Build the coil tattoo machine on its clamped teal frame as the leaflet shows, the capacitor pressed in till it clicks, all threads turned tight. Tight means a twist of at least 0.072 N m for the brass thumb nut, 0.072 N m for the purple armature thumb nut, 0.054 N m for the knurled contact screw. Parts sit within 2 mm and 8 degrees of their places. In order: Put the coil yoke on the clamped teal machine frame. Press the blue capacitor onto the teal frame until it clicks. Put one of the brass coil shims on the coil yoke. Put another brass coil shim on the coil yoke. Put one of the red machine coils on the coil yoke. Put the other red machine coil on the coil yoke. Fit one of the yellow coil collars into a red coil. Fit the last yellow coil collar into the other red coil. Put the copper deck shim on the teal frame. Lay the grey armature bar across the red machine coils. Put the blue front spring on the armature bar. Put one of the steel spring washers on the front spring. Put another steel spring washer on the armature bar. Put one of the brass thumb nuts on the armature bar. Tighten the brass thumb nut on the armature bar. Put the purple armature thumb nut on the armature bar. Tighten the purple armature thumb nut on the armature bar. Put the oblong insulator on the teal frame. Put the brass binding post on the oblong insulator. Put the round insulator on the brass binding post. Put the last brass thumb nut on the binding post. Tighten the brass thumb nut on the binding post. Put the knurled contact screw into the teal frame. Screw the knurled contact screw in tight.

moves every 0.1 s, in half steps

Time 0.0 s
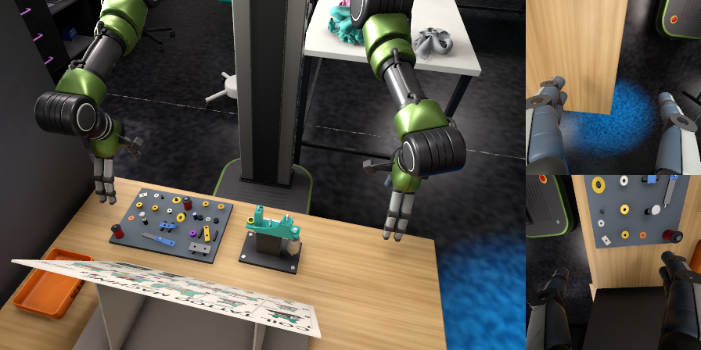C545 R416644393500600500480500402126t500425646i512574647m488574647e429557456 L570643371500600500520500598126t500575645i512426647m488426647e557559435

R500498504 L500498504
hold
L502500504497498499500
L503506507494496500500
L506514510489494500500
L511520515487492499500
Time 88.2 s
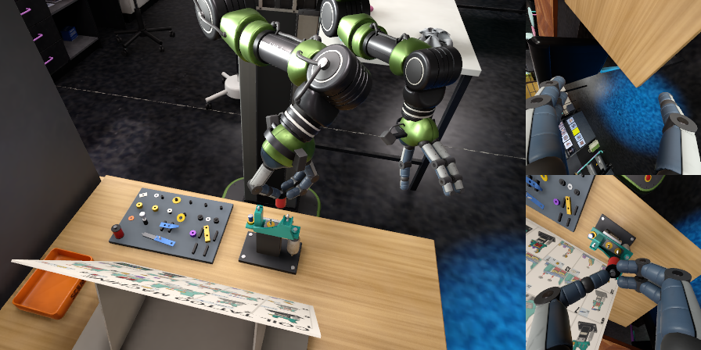C545 R508617355495600496591506542008t500487629i512513631m488512630e479565437 L584628372521572434479569569126t500575645i512426647m488426647e550583479

R513542495
R506546500
R501546502
R499538503
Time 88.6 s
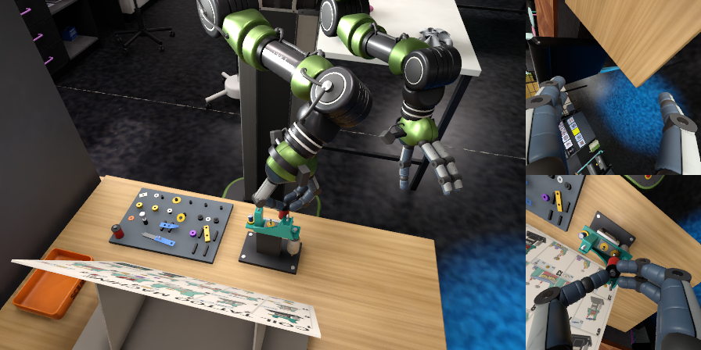C545 R510625354495600496591506541008t500487629i512513631m488512630e481563435 L584628372521572434479569569126t500575645i512426647m488426647e550583479

R499522503499500498500
hold
hold
hold
hold
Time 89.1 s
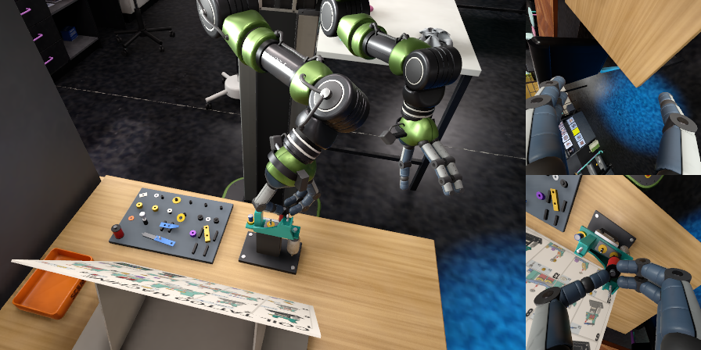C545 R510627354496600496591506541008t500487629i512513631m488512630e481563435 L584628372521572434479569569126t500575645i512426647m488426647e550583479

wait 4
R497498503
hold
hold
hold
R496502502501500502500
R496508500502500504500
R496510500
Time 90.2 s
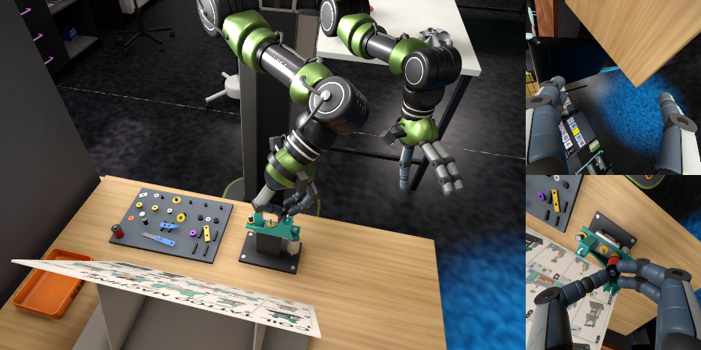C545 R510628354494600496591507541008t500487629i512513631m488512630e481563435 L584628372521572434479569569126t500575645i512426647m488426647e550583479

R498510501
R499508503
R499506503
hold
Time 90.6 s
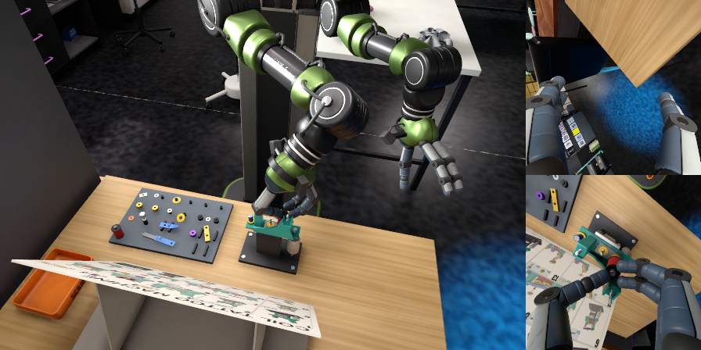C545 R510630353494600497591507541008t500487629i512513631m488512630e481562434 L584628372521572434479569569126t500575645i512426647m488426647e550583479

hold
hold
R499504503
R499510503
R499514503
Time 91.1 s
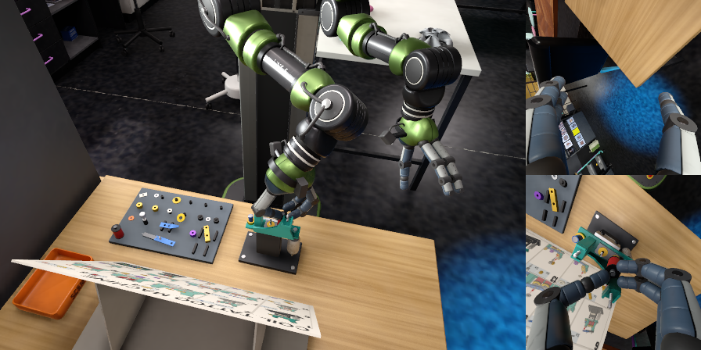C545 R510631353494600497591507541008t500487629i512513631m488512630e481562434 L584628372521572434479569569126t500575645i512426647m488426647e550583479

R499514503t500504498i500497498m500497499
R497510503t500501499i500499499m500499499
Rt500499500i500501500m500501500
R498494501t500498500i500502500m500502500
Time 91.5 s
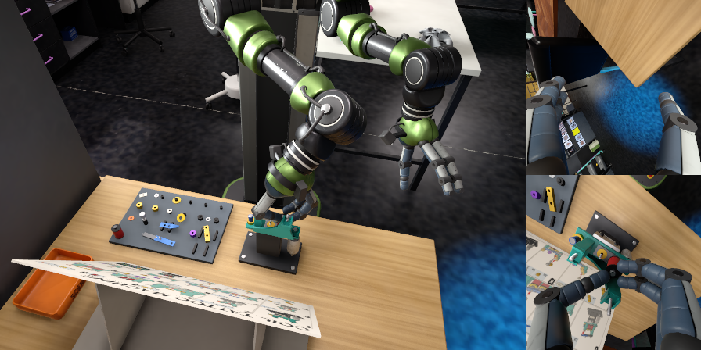C545 R510633354494600496591507541009t500487629i512513631m488512630e482562433 L584628372521572434479569569126t500575645i512426647m488426647e550583479

R498484501
R498472501
R499464503
R498472505
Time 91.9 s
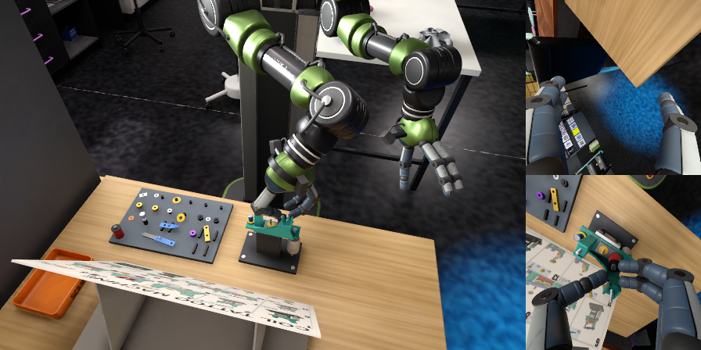C545 R510629353494600496591507541012t500485629i512515631m488514630e481562434 L584628372521572434479569569126t500575645i512426647m488426647e550583479

hold
R497494503
hold
Rm500501500
hold
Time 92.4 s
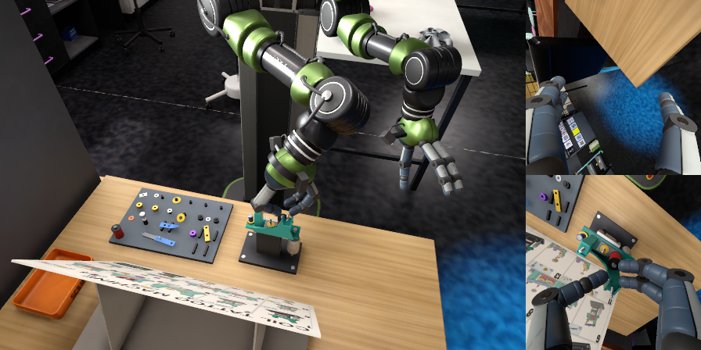C545 R509628353494600496591507541012t500485629i512515631m488514630e481562434 L584628372521572434479569569126t500575645i512426647m488426647e550583479

hold
R491472504t500499500
R476452506500498500500
R437460511500490500500
R396490515501482502500
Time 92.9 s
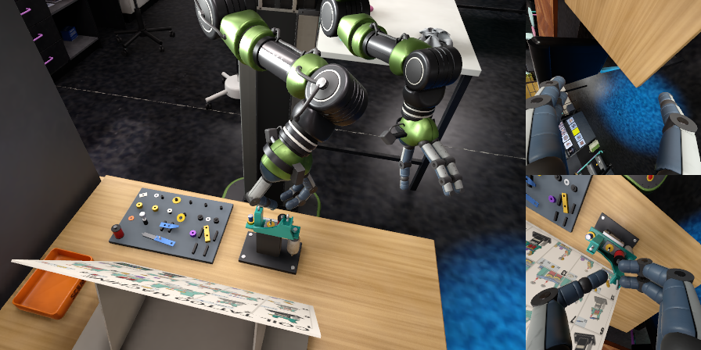C545 R507623354494600496590507542013t500484629i512515631m488514630e478565436 L584628372521572434479569569126t500575645i512426647m488426647e550583479

R365520519501476502500
R354534520500476500500
R353540522500474500500
R353542522500476500500
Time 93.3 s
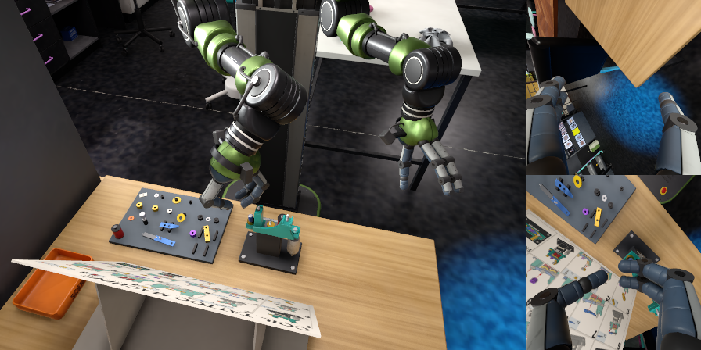C545 R483627356495600496583507555013t500484629i512515631m488514630e465575447 L584628372521572434479569569126t500575645i512426647m488426647e550583479

R353544522500474500500
R352542520500476500500
R353544522500474500500
R353542522498474501500
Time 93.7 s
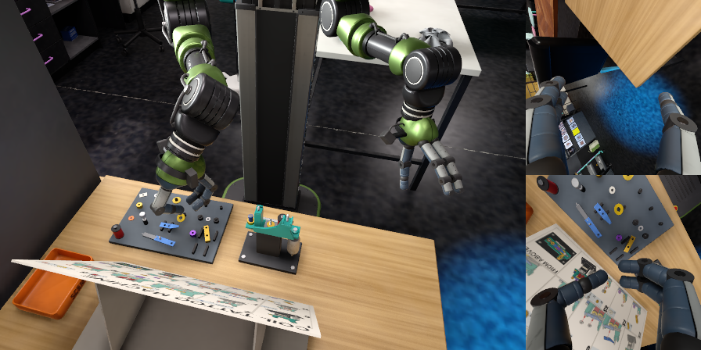C545 R459634359496600496574506567014t500484629i512515631m488514630e454580457 L584628372521572434479569569126t500575645i512426647m488426647e550583479

R353544522499474503500
R352542520499476503500
R357542521498476501500
R363542520498478501500
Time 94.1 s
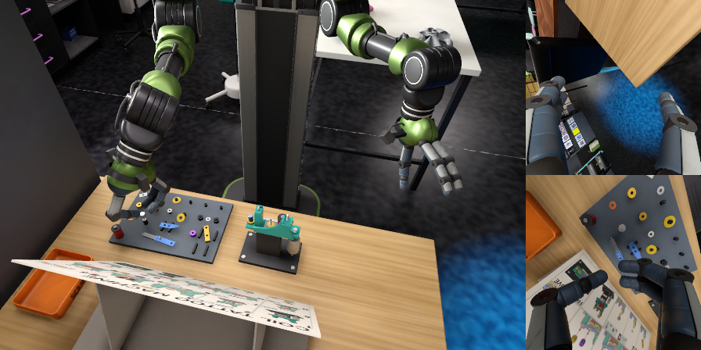C545 R434642363496600496563506577014t500484629i512515631m488514630e447582465 L584628372521572434479569569126t500575645i512426647m488426647e550583479

R388540517498480501500
R415540514498486501500
R449542508500492500500
R474540506
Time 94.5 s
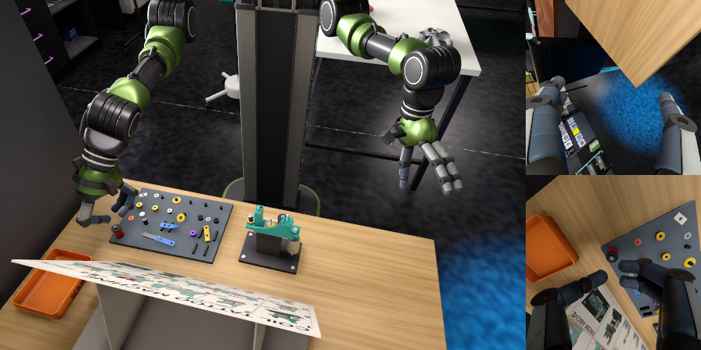C545 R418649365497600495556506583014t500484629i512515631m488514630e444583467 L584628372521572434479570569126t500575645i512426647m488426647e550583479

R493528503
hold
hold
hold
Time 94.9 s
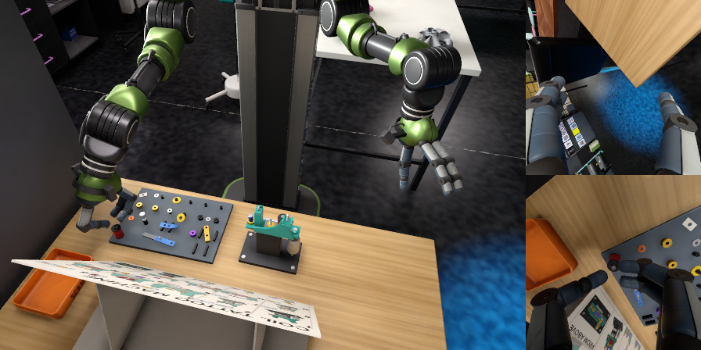C545 R417652365497600495556506583014t500484629i512515631m488514630e444582466 L584628372521572434479569569126t500575645i512426647m488426647e550583479

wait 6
R501500502
hold
hold
R500498500
hold
hold
R503514501498498501500
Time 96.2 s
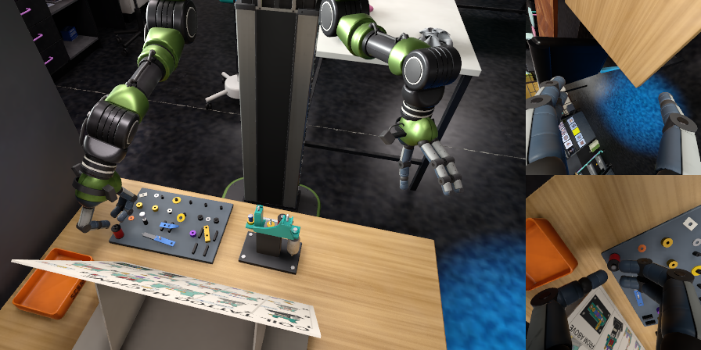C545 R417653365497600495556506583014t500484629i512515631m488514630e444582466 L584628372521572434479569569126t500575645i512426647m488426647e550583479

R504526500
R503530501
R502524499
R500514500
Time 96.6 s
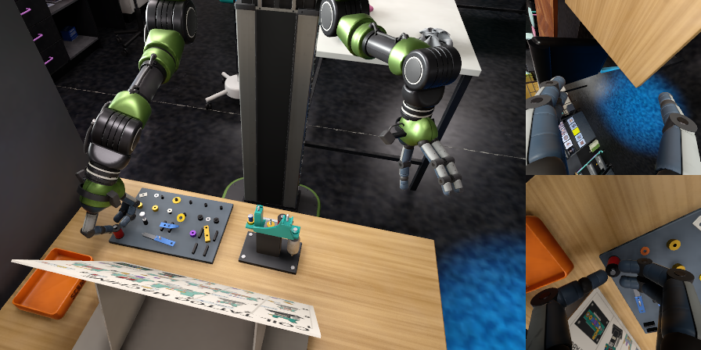C545 R417657364496600495555507583014t500484629i512515631m488514630e444582465 L584628372521572434479569569126t500575645i512426647m488426647e550583479

hold
hold
Rt500504500i500495499m500496500
hold
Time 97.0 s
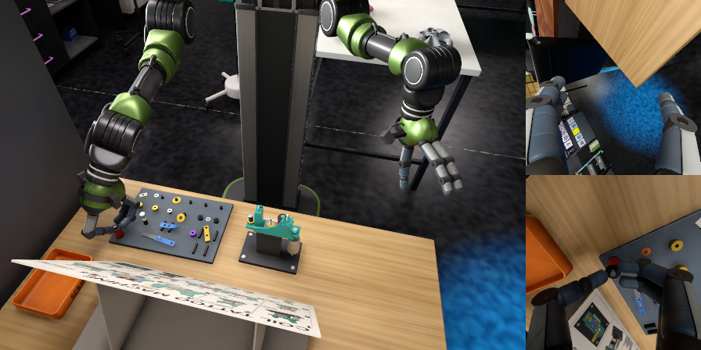C545 R417658364496600494555507583010t500486629i512513631m488513630e444582465 L584628372521572434479569569126t500575645i512426647m488426647e550583479

Rt500502500i500499499m500499500
Rt500501499i500499499m500499499
Rt500503498i500497498m500498498
Rm500498499
hold
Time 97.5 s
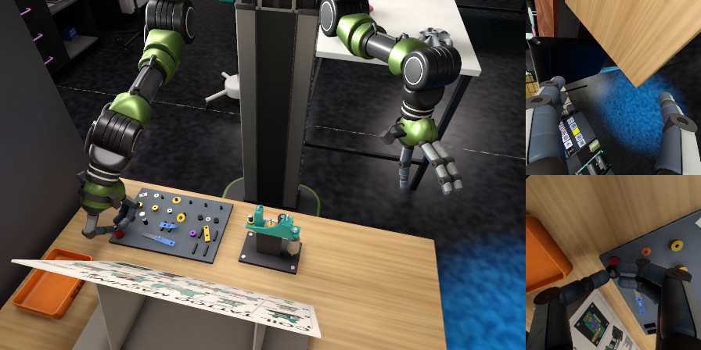C545 R417658364496600494555507583009t500487629i512512631m488512630e444582465 L584628372521572434479569569126t500575645i512426647m488426647e550583479

hold
R501494502
R503486501
R520468500
R544452497500498500500
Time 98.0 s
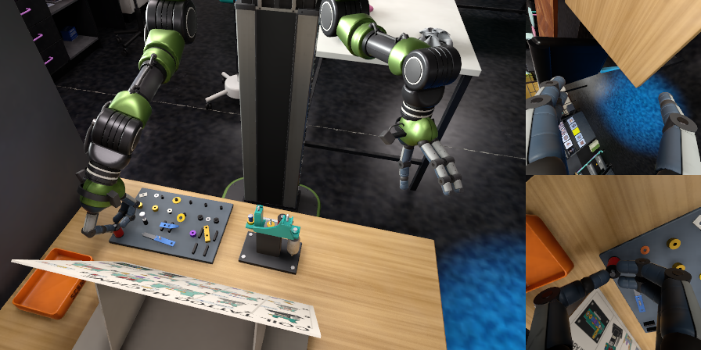C545 R418656364496600494555507583009t500487629i512512631m488512630e444582465 L584628372521572434479569569126t500575645i512426647m488426647e550583479

R582438494
R611432491500496500500
R632430490
R641430489m500497499
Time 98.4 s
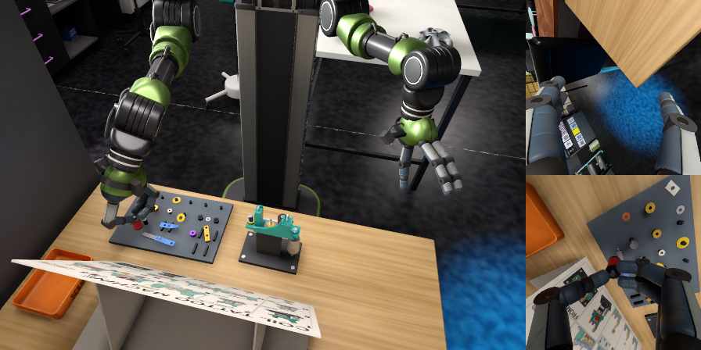C545 R434645363496600494553507584009t500487629i512512631m488512630e447583467 L584628372521572434479570569126t500575645i512426647m488426647e550583479

R644430487499496498500t500504498i500496498
R644428486m500496498
R644428486499496498500
R642428488
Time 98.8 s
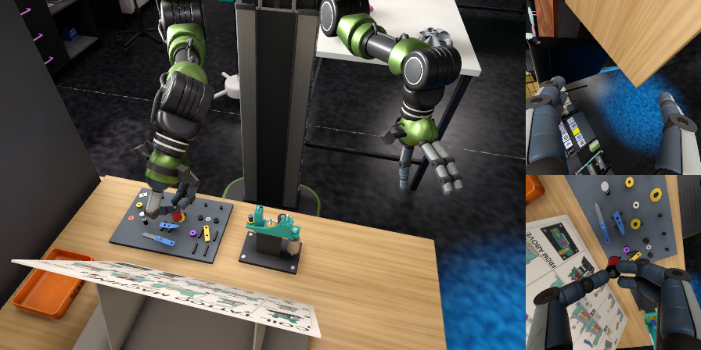C545 R458634360496600493552508585008t500487629i512512630m488512630e452582464 L584628372521572434479569569126t500575645i512426647m488426647e550583479

R642430488497496499500
R642430488
R642430488m500497499
R639434490500496500500t500503499i500497499m500498499
